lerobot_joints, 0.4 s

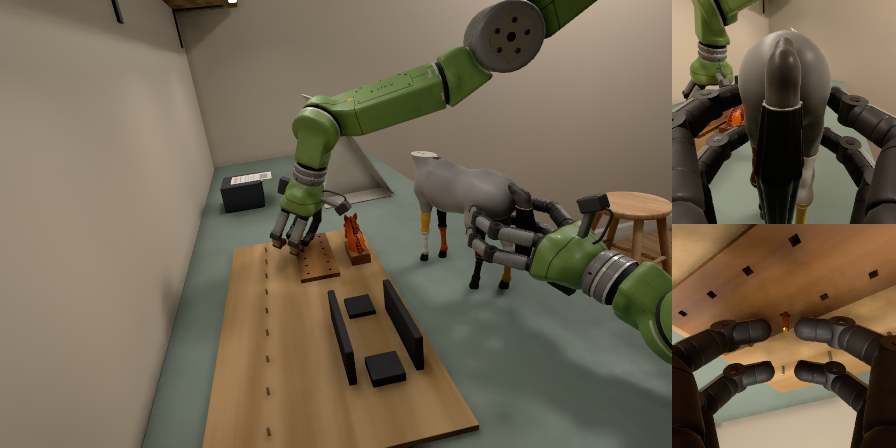R joints 23 29 15 34 155 67 90, 630 -454 26, 29 -22 -93, 62 78 1, 15, tips 18 -16 131, 18 15 131, -18 15 131, -18 -15 131. L joints -29 8 -16 68 143 -74 -22, 374 -182 124, 19 -96 18, -98 -20 0, 58, tips 19 37 146, 18 -36 146, -18 -35 146, -18 36 146. Torso joints 837. Base. Camera 733 260 359, -24 -89 -38, -94 31 -12
{"right_j1.pos": 22.8, "right_j2.pos": 29.4, "right_j3.pos": 14.6, "right_j4.pos": 34.0, "right_j5.pos": 155.3, "right_j6.pos": 67.3, "right_j7.pos": 89.9, "right_grip.pos": 12, "right_thumb_x.pos": 18.2, "right_thumb_y.pos": -15.6, "right_thumb_z.pos": 130.7, "right_index_x.pos": 18.4, "right_index_y.pos": 15.1, "right_index_z.pos": 130.5, "right_middle_x.pos": -18.4, "right_middle_y.pos": 15.3, "right_middle_z.pos": 130.7, "right_ring_x.pos": -18.4, "right_ring_y.pos": -15.5, "right_ring_z.pos": 130.7, "left_j1.pos": -29.3, "left_j2.pos": 7.9, "left_j3.pos": -16.4, "left_j4.pos": 68.1, "left_j5.pos": 143.2, "left_j6.pos": -73.5, "left_j7.pos": -22.2, "left_grip.pos": 46, "left_thumb_x.pos": 18.6, "left_thumb_y.pos": 37.1, "left_thumb_z.pos": 145.7, "left_index_x.pos": 18.4, "left_index_y.pos": -36.4, "left_index_z.pos": 146.0, "left_middle_x.pos": -18.4, "left_middle_y.pos": -35.4, "left_middle_z.pos": 146.3, "left_ring_x.pos": -18.4, "left_ring_y.pos": 36.0, "left_ring_z.pos": 145.6, "t1.pos": 836.8, "forward.pos": 0.0, "left.pos": 0.0, "turn_left.pos": 0.0}

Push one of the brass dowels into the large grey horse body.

{"right_j1.pos": 22.7, "right_j2.pos": 29.7, "right_j3.pos": 14.2, "right_j4.pos": 33.7, "right_j5.pos": 155.3, "right_j6.pos": 66.9, "right_j7.pos": 90.2, "right_grip.pos": 2, "right_thumb_x.pos": 18.2, "right_thumb_y.pos": -8.7, "right_thumb_z.pos": 130.8, "right_index_x.pos": 18.4, "right_index_y.pos": 10.1, "right_index_z.pos": 130.5, "right_middle_x.pos": -18.4, "right_middle_y.pos": 10.3, "right_middle_z.pos": 130.7, "right_ring_x.pos": -18.4, "right_ring_y.pos": -10.5, "right_ring_z.pos": 130.7, "left_j1.pos": -29.4, "left_j2.pos": 7.7, "left_j3.pos": -16.3, "left_j4.pos": 68.6, "left_j5.pos": 142.4, "left_j6.pos": -72.9, "left_j7.pos": -21.9, "left_grip.pos": 34, "left_thumb_x.pos": 18.4, "left_thumb_y.pos": 7.7, "left_thumb_z.pos": 137.3, "left_index_x.pos": 18.4, "left_index_y.pos": 5.5, "left_index_z.pos": 130.4, "left_middle_x.pos": -18.4, "left_middle_y.pos": 7.3, "left_middle_z.pos": 129.6, "left_ring_x.pos": -18.4, "left_ring_y.pos": -7.7, "left_ring_z.pos": 129.7, "t1.pos": 836.7, "forward.pos": 0.1, "left.pos": -0.1, "turn_left.pos": 0.0}
